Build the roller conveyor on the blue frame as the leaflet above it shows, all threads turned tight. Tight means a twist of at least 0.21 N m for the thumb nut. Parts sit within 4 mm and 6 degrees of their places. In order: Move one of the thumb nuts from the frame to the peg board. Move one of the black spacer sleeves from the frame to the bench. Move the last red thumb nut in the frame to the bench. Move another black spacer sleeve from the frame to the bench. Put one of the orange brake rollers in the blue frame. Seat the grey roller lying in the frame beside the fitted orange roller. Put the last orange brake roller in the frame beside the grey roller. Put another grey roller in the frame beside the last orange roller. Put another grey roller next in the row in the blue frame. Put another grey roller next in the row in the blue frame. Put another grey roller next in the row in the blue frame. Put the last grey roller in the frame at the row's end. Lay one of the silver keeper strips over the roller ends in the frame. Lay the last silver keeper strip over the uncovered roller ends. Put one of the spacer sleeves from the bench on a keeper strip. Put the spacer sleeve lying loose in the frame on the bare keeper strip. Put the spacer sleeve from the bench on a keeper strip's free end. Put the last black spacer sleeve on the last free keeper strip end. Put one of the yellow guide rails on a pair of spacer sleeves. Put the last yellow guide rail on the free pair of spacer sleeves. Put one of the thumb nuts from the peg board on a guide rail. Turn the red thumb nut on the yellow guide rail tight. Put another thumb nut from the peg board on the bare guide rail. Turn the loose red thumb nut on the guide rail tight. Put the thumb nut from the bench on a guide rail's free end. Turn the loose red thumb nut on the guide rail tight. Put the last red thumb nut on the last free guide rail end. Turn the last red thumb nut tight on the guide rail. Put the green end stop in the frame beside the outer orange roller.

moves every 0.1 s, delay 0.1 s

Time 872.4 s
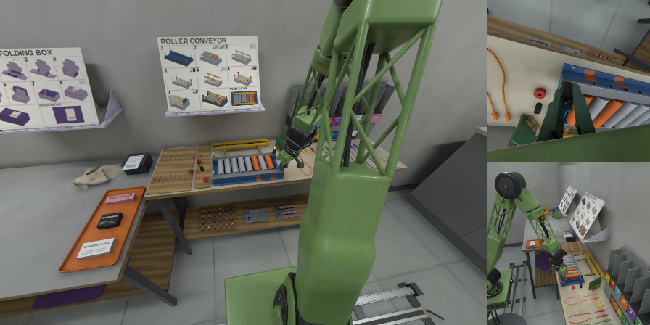C542 R549650394487597518419500441016e551484333

hold
R500501500500500500516
hold
hold
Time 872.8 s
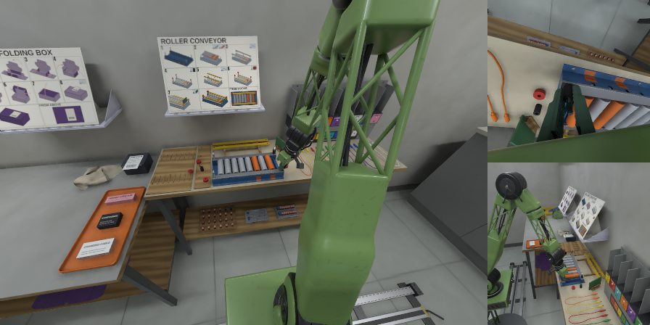C542 R549650394487597518419500441022e551484333

hold
R500494500
R500485500
R501478500
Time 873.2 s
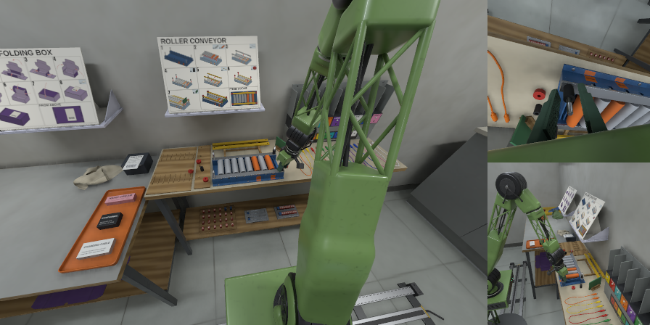C542 R549649394487597518419500441032e550483330

R505477501
R515486504499500499500
R529501510
R530513522498500499500
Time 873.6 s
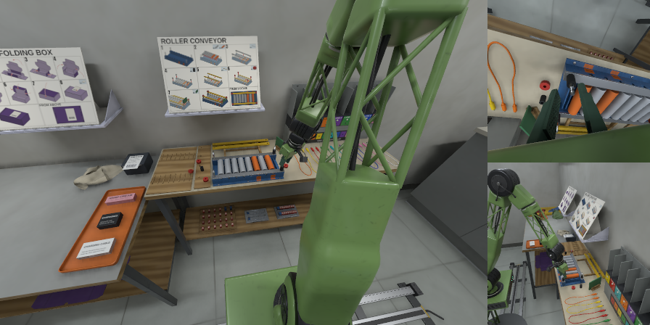C542 R554641395487598518419500441036e553480326

R524520539
R502501502501500499500 B500500500
R505500503501501498505
hold
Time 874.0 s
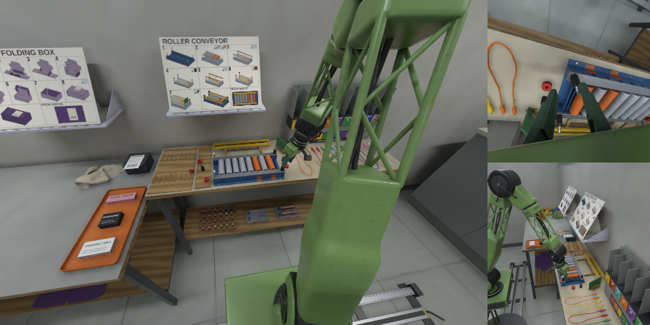C542 R554641395482597514420494440036e554481326

hold
hold
R502501501
R501500501
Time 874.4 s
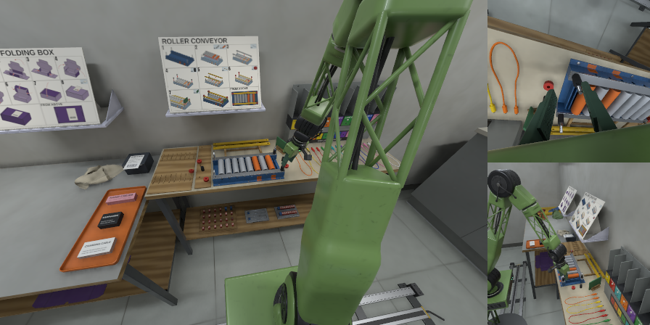C542 R555641395484597515420496440044e553481326

R500500500
hold
hold
R500498501
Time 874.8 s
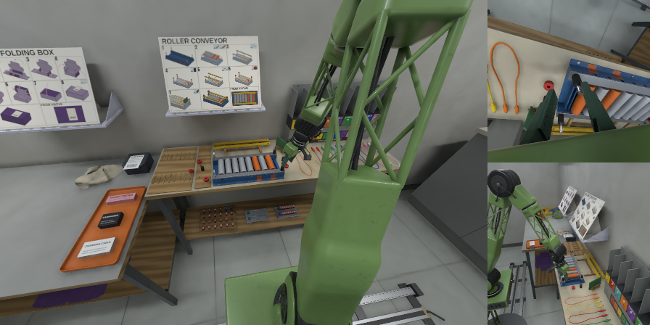C542 R555641395485598516420497440043e553481325

R499490502
R500484506
R507490517500500499500
R512503528500500498500
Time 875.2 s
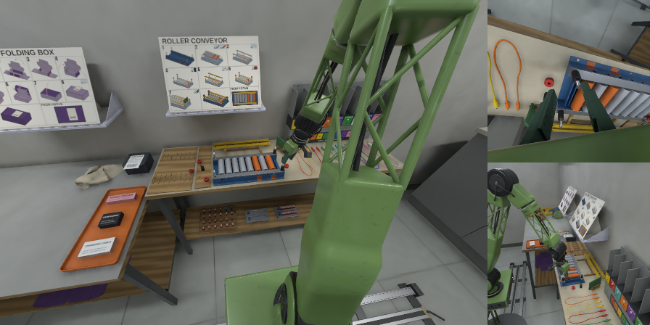C542 R555636398485598516420497440043e553480324

R512511534500500498500
R509512533500501498500
R506516532500501498500
R503518531500500498500
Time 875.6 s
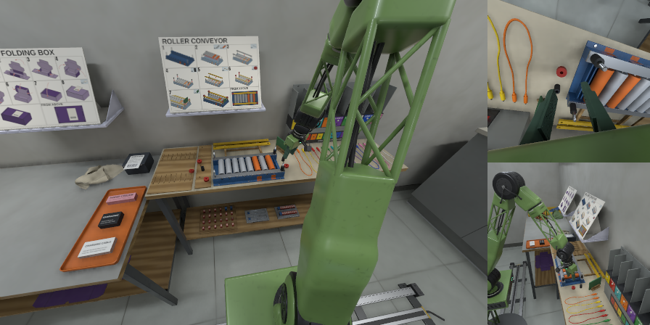C542 R560641411488598515419499441043e555486336

R501518527500500498500
R499516522
R499511515
R499507510500500499500
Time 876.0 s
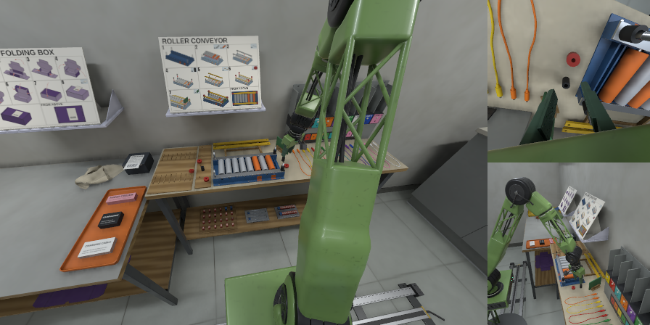C542 R561648422490598515419501441043e556492347

R499503504
hold
R501500500
hold
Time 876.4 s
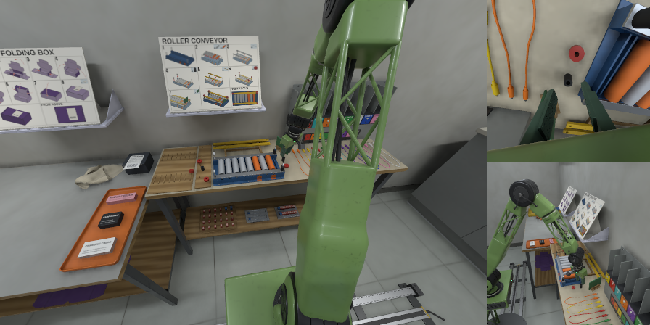C542 R561649424491599515419501441043e555493348

hold
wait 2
R501500500
hold
hold
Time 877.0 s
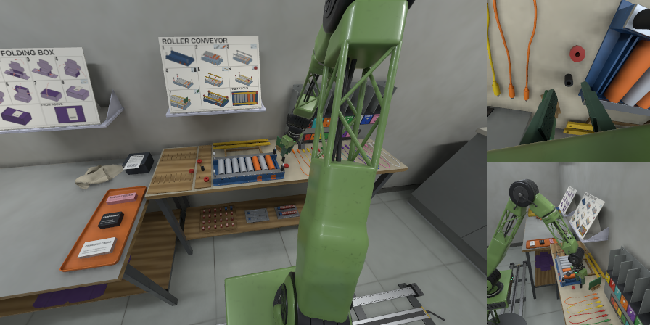C542 R561649424491599515419501441043e556493348

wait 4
R499510501500500501489
R498520501
R497525502
R497521502
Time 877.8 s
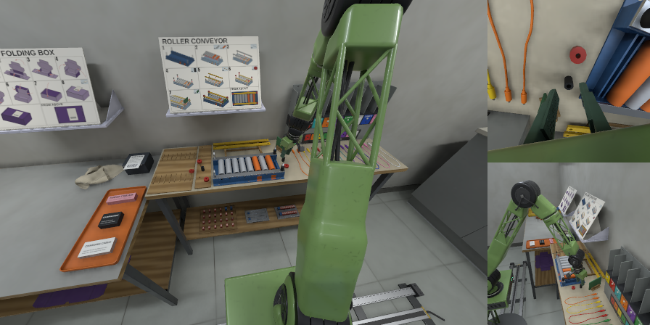C542 R561655424490598514419501441032e556496353

R499517502
R500511501
hold
hold
